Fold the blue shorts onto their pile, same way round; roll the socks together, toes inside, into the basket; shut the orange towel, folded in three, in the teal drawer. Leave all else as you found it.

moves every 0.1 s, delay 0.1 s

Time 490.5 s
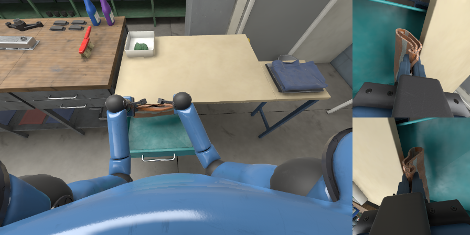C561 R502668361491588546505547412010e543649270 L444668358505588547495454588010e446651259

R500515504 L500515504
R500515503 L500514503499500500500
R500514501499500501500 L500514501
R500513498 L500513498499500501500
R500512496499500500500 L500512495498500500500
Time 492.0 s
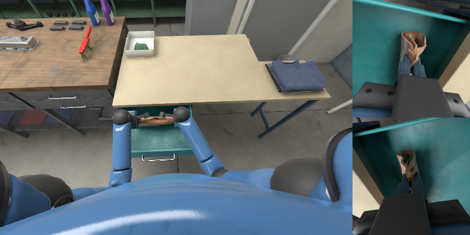C561 R502690351491592538505539408010e548651261 L445690348505592539496461592010e446652247

R501512489496500500500 L500512489497500500500
R500512489496501500500 L501512488496500500500
R500512489496501500500 L501512488496500500500
R501512488496500500500 L501512489496500500500
R501512488496500500500 L501512489496500499500
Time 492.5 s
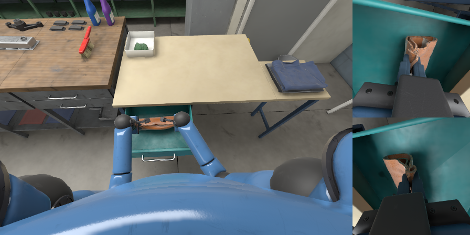C561 R503697345491594533504533406010e549651258 L445697342505594533495467594010e446652243

R501513489497500500500 L501512489496500499500
R500512489496500499500 L500512489496500500500
R500512489495500499500 L500512489495500500500
R501511490495500500500 L500511490495500500500
R501510492496500500500 L500510492496500500500
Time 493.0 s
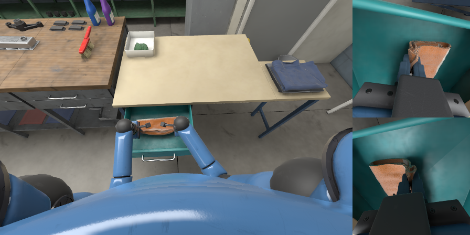C561 R503704339492596526504527404010e550652256 L445704336506596527495474596010e447652241

R501507494497500500500 L501508493497500500500
R500505495498500500500 L501505495497500500500
hold
R500501499
R500500500499500500500
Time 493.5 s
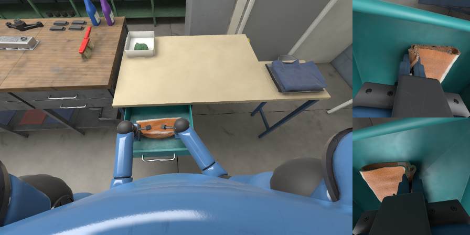C561 R503707336492597523504523403010e551652255 L445707333506597522495478597010e447652240

hold
hold
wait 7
R501500498500500500510 L500500498500500500510
R501499497500500500514 L500500497500500500514
R500499497 L500499496
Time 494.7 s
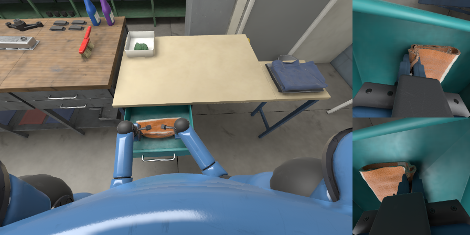C561 R503708336492597523504523403010e551652255 L445707333506597523495478597010e447652240

R500499497499500500526 L500498496500500500526
R500499497 L500499497
R500498497500500500518 L500499498499500500520
R500498497 L500498497
R500498497500500500512 L500498497500500500512
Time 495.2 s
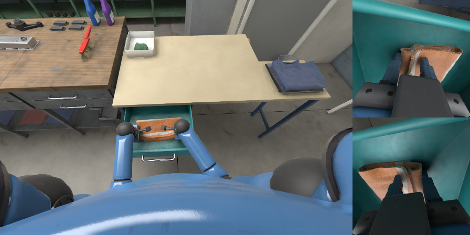C561 R503707334492597522504523403048e552652254 L445707331506597522495478597048e447652238

R500499496 L500499497
R500499496 L501498497
R500497498 L501496498
R500494500 L500494499
R500490500 L500491499
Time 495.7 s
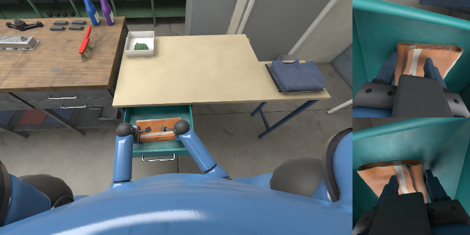C561 R503706333492597522504523403060e552652253 L446706330506597523495478597060e447652237

R500487499 L500488499
R500485499 L500485499
R500484499 L500483500
R500483499 L500483499
R500483499 L500483499500500500497
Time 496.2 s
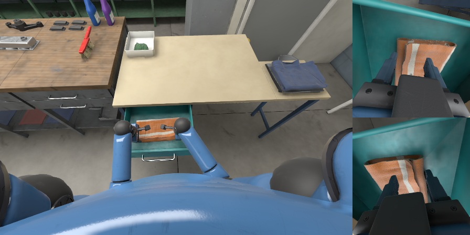C561 R503699332492597522504523403060e552652253 L445699329506597523495478597060e447652237

R501483500501500500500 L500483499501500500497
R502483500502500499500 L500484498502500501496
R502483499502500499500 L500484497502500501500
R502483499502500500500 L501484497502500501500
R504483499502500500500 L501484496
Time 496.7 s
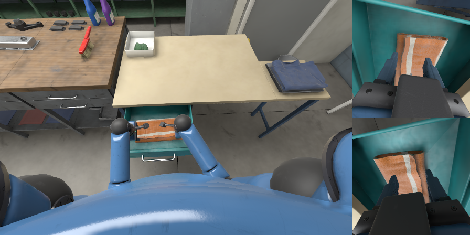C561 R504689332492597524505525403060e552652253 L445689328505597525495475597056e447652236

R505483499502500500500 L501484495501500501496
R505483499502500499500 L502485495502500501500
R505483499502500499500 L502485495502500501500
R505485499502500500500 L502486495
R505487499502500500500 L502489495501500500500
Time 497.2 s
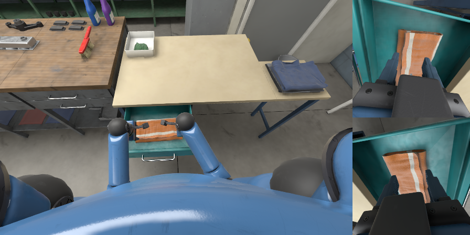C561 R506680331493596528505529404060e552652253 L446681326503596528495472596052e447651234

R504490499 L501492496
R502494500 L501494497501500501500
R501497500
L500499500
hold
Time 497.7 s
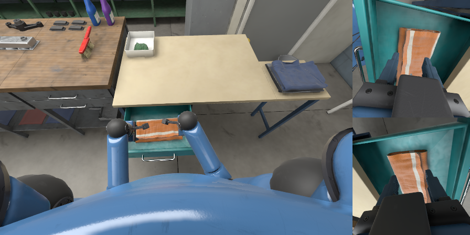C561 R508675331493595530505530405060e553652252 L447676324502595530496470595052e446651232

hold
hold
R503498500501500500500 L503498496500499500497
R507496501 L506497492500499500493
R513494501501500499500 L510496487
R517492501501500499500 L514495482501500500488
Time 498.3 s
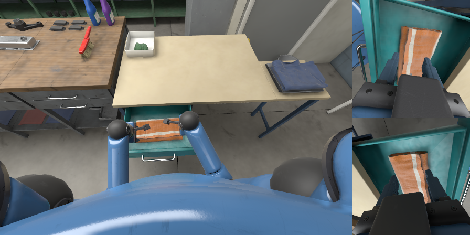C561 R510674331493595531505531405060e553652252 L449676321502595530495470595052e446651231

R520491502502500499500 L517495479
R523491502 L519496477500500501495
R526490502502501499500 L520497476
R526490503 L521499476
R527490504502500499500 L522501475501499500500
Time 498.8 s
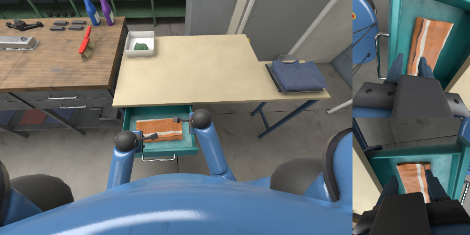C561 R523669332495594534505534406060e555652249 L459673309501595531495469595035e441649221

R529490504503500499500 L523502473501499501495
R530490505503501498500 L524504473
R530490505503501498500 L524507474501500500497
R529490506503501499500 L521509479
R528491506503501499500 L517511485500500501500
